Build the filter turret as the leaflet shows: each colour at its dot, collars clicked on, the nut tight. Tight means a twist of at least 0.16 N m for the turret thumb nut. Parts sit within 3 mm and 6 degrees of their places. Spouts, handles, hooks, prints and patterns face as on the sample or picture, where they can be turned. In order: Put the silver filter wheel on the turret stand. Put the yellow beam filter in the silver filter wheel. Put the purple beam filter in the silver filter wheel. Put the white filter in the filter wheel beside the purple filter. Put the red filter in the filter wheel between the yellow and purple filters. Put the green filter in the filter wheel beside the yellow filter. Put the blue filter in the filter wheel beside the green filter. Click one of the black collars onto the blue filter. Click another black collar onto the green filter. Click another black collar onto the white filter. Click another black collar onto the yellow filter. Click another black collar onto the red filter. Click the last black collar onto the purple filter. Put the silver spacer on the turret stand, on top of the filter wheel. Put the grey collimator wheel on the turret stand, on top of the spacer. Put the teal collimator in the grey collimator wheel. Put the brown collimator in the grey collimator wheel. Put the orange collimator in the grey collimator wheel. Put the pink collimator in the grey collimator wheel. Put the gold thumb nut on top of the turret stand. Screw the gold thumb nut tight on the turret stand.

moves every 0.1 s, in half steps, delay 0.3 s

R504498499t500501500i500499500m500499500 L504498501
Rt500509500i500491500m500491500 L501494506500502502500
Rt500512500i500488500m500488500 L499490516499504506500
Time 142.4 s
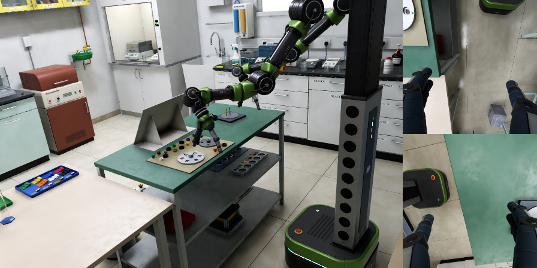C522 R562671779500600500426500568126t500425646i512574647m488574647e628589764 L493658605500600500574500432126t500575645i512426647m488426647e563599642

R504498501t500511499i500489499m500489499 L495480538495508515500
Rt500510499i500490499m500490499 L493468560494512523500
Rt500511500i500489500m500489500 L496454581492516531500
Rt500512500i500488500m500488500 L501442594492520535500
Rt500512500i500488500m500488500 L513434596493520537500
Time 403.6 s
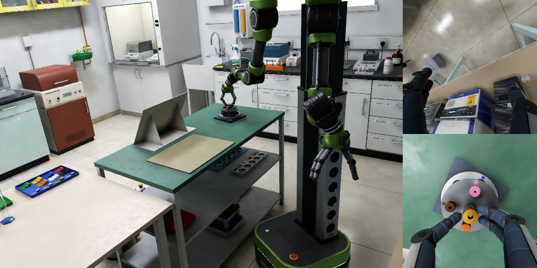C522 R534685848502600500599498486029t500476645i512521647m488523647e571618762 L597646497488593465597519516126t500575645i512426647m488426647e613621590

R502496498498362502500
R503496496498360502500
R501496496498360502500
R501496496498362500500
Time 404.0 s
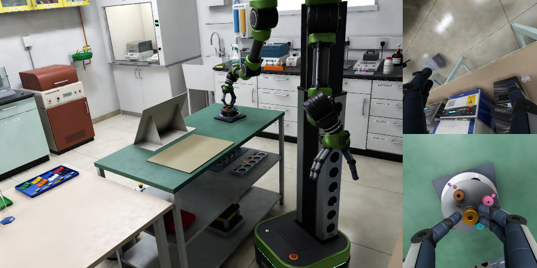C522 R534685848501600501579499561029t500476645i512523647m488523647e568609776 L597646497488593465597519516126t500575645i512426647m488426647e613621590

R501496496498402500500i500499500m500498500
R500496498498484500500t500507498i500494498m500493498
R500498498498564500500t500502500i500497500m500496500
R502498500500614500500t500505499i500495499m500495499
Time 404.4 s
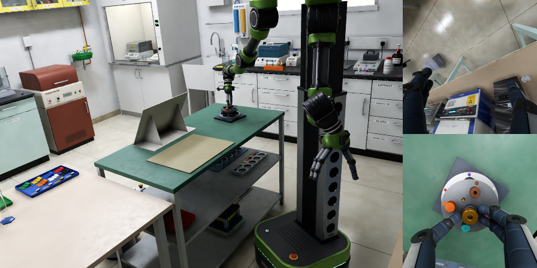C522 R534685848500600501521499598029t500476645i512523647m488523647e561597788 L597646497488593465597519516126t500575645i512426647m488426647e613621590

R502498500500632500500t500514495i500489497m500488496
R502498500500638502500t500520492i500486495m500485494
R500496500500638502500m500486494
R500496500500640502500t500519492i500487495m500485494
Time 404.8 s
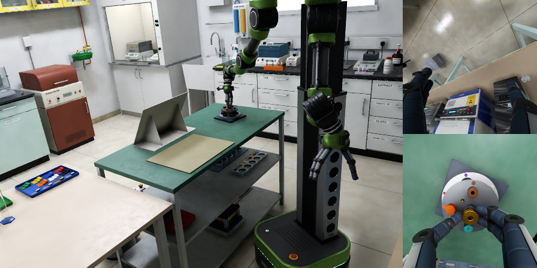C522 R534685848501600501542499591021t500480645i512518646m488519646e562598787 L597646497488593465597519516126t500575645i512426647m488426647e613621590

R500496500502640502500t500518493i500488496m500486495
R500496500502640502500t500516494i500489497m500487496
R500496500502638502500t500514495i500490497m500488496
R502496500502638502500t500512496i500491497m500489496
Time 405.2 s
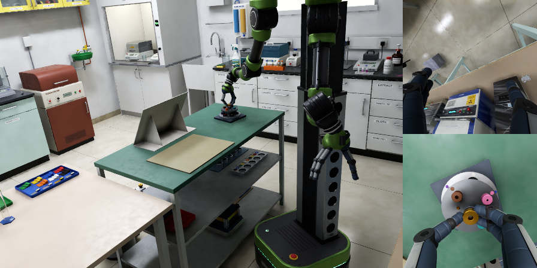C522 R534685848502600500594498534017t500482644i512516645m488517646e569610774 L597646497488593465597519516126t500575645i512426647m488426647e613621590

R502496500502636502500t500510496i500492497m500490496
R502498500502634502500t500509497i500493498m500491497
R500496502504618503500t500508498i500494498m500492498
R500496502504580501500i500495498m500493498
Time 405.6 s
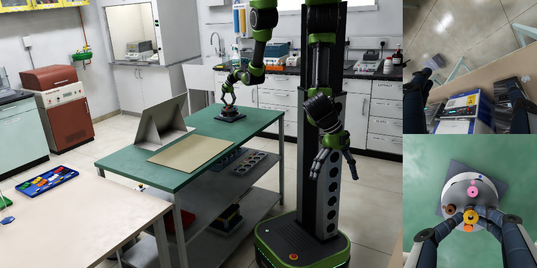C522 R534685849501600499590498456018t500482644i512516646m488517646e571618760 L597646497488593465597519516126t500575645i512426647m488426647e613621590

Rt500507498
Rt500505498i500496498m500494498
Rt500504499i500497499m500495499
R500498502500500500500t500503499m500495498
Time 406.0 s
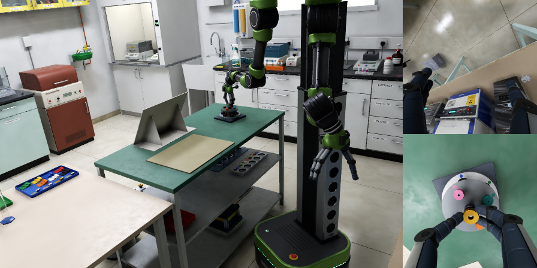C522 R534685849500600499552499414018t500482645i512517646m488518646e571621753 L597646497488593465597519516126t500575645i512426647m488426647e613621590

Ri500496499
Rt500502499
hold
R500498500498470498500t500501500i500498500m500498500
R500498498498430498500t500499500i500501500m500501500
R500500498498396500500t500498500i500502500m500502500
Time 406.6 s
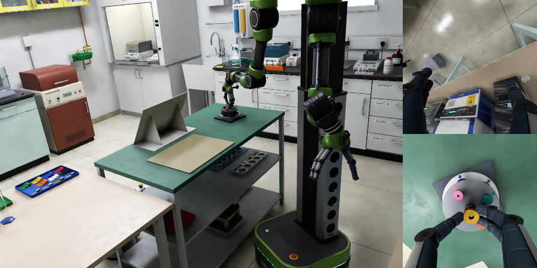C522 R534685849500600500546500411020t500482645i512518646m488519647e571622752 L597646497488593465597519516126t500575645i512426647m488426647e613621590

R500500498500374500500t500497500i500503500m500503500
R500500500500366502500m500503500
R500498500500362502500
R500498500499360504500t500499500i500501500
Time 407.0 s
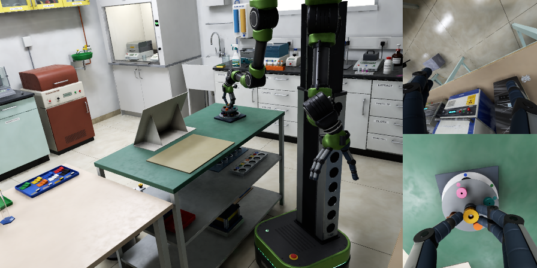C522 R534685849501600499570499429023t500480645i512520647m488520647e571621754 L597646497488593465597519516126t500575645i512426647m488426647e613621590

R500498500499360504500t500498500i500501500
R500498500500360502500
R502496498498360502500i500501500
R502496498498360502500
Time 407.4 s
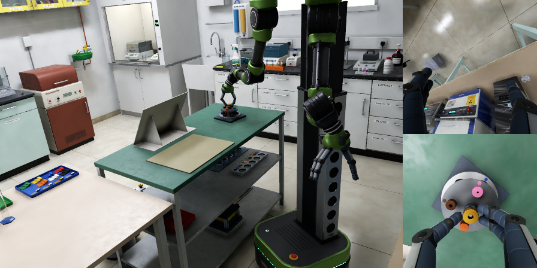C522 R534685848502600500600498498027t500478645i512522647m488523647e571616765 L597646497488593465597519516126t500575645i512426647m488426647e613621590

R502496498498362502500
R501496496498362500500
R503496496498362500500
R501496496498408500500t500504500i500495500m500495500
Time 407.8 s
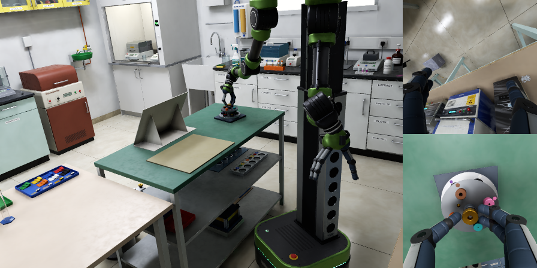C522 R534685848501600501577499563029t500476645i512523647m488523647e567606780 L597646497488593465597519516126t500575645i512426647m488426647e613621590

R501496496498492500500
R500498498498570500500t500501501i500499500m500499500
R502498500500616500500t500506498i500495498m500494498
R502498500500634502500t500512496i500490497m500490497
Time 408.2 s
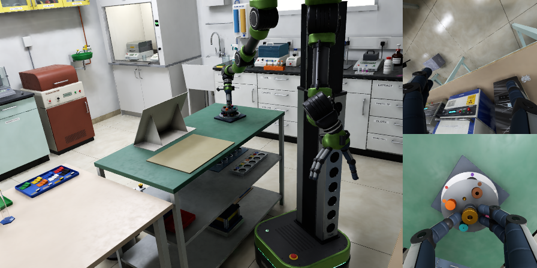C522 R535685848500600501505499600028t500477645i512522647m488522647e559594790 L597646497488593465597519516126t500575645i512426647m488426647e613621590

R500498498500638502500t500516494i500488496m500488496
R500496500500640502500t500514495i500491497
R500496500500640502500t500512496i500493498m500491497
R500496500502640502500t500510496m500492497
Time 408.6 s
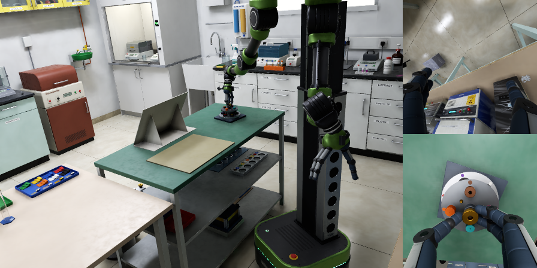C522 R534686848501600500552499586020t500480645i512516646m488517646e564602784 L597646497488593465597519516126t500575645i512426647m488426647e613621590

R500496500502640502500t500509497i500494498m500492498
R500496500502638502500t500508497i500495498m500493498
R502496500502638502500t500507498
R502496500502636502500i500495499m500494498
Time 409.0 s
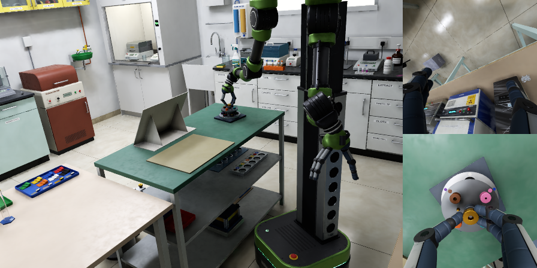C522 R534686848502600500597498522018t500481645i512516646m488517646e570613770 L597646497488593465597519516126t500575645i512426647m488426647e613621590

R502496502502632502500t500506498
R500496502504600503500t500504499i500497499m500496499
R500498500504524501500t500501500i500499500m500499500
R498498500502448500500t500499500i500501500m500501500
